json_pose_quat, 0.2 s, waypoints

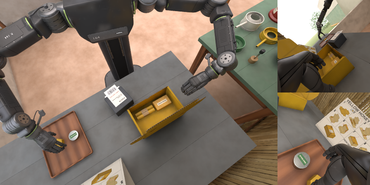R 539 -362 82, -1 0 -100, 82 57 -1, 70, tips 12 -2 104, 18 81 105, 3 81 106, -10 81 102, -23 82 89. L 450 324 138, 6 -25 -97, -22 94 -26, 52, tips 12 -7 104, 18 -72 105, 3 -72 105, -11 -72 102, -23 -74 92. Base. Camera 687 52 800, -38 4 -92, 23 97 -6
{"right": {"position": [0.539, -0.362, 0.082], "rotation": [0.005, -0.466, -0.885, 0.001], "gripper": 0.070, "thumb": [0.012, -0.002, 0.104], "index": [0.018, 0.081, 0.105], "middle": [0.003, 0.081, 0.106], "ring": [-0.010, 0.081, 0.102], "little": [-0.023, 0.082, 0.089]}, "left": {"position": [0.450, 0.324, 0.138], "rotation": [0.015, -0.114, 0.985, -0.131], "gripper": 0.052, "thumb": [0.012, -0.007, 0.104], "index": [0.018, -0.072, 0.105], "middle": [0.003, -0.072, 0.105], "ring": [-0.011, -0.072, 0.102], "little": [-0.023, -0.074, 0.092]}, "base": [0.000, 0.000, 0.000]}

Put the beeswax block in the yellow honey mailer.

{"right": {"position": [0.542, -0.403, 0.067], "rotation": [0.002, -0.445, -0.895, -0.001], "middle": [0.003, 0.080, 0.106], "little": [-0.023, 0.081, 0.089]}, "left": {"position": [0.450, 0.324, 0.137]}}
